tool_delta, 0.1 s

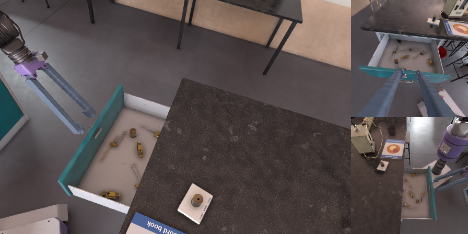R -272 817 556, 50 85 -16, -30 0 -95, 62. Camera 1703, 11 80 60, 99 -13 0

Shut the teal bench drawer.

R462484522502499499500
